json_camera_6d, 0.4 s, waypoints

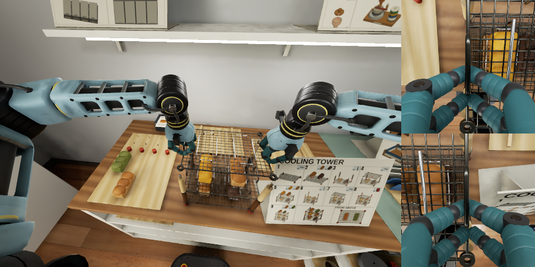R 232 74 445, 2 61 80, 99 7 -8, 0, tips 18 -3 130, 19 1 128, -19 6 130, -19 -5 130. L -57 50 468, 2 60 80, 99 7 -8, 0, tips 18 2 129, 19 -3 129, -19 -5 130, -19 6 130. Base. Head 6 44. Camera 1514, 0 -72 -70
{"right": {"position": [0.232, 0.074, 0.445], "rotation": [0.103, -0.792, 0.601, 0.995, 0.072, -0.076], "gripper": 0.000, "thumb": [0.018, -0.003, 0.130], "index": [0.019, 0.001, 0.128], "middle": [-0.019, 0.006, 0.130], "ring": [-0.019, -0.005, 0.130]}, "left": {"position": [-0.057, 0.050, 0.468], "rotation": [0.109, -0.793, 0.599, 0.994, 0.074, -0.083], "gripper": 0.000, "thumb": [0.018, 0.002, 0.129], "index": [0.019, -0.003, 0.129], "middle": [-0.019, -0.005, 0.130], "ring": [-0.019, 0.006, 0.130]}, "base": [0.000, 0.000, 0.000], "head": [0.105, 0.766]}

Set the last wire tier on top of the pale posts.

{"right": {"position": [0.231, 0.091, 0.441], "rotation": [0.104, -0.795, 0.598, 0.994, 0.073, -0.076], "gripper": 0.000, "thumb": [0.018, 0.004, 0.126], "index": [0.019, -0.007, 0.123], "middle": [-0.019, -0.008, 0.123], "ring": [-0.019, 0.009, 0.122]}, "left": {"position": [-0.058, 0.067, 0.465], "rotation": [0.109, -0.794, 0.598, 0.994, 0.074, -0.083], "gripper": 0.001, "thumb": [0.018, -0.006, 0.125], "index": [0.019, 0.009, 0.123], "middle": [-0.019, 0.009, 0.123], "ring": [-0.019, -0.007, 0.123]}, "base": [0.000, 0.000, 0.000], "head": [0.104, 0.766]}
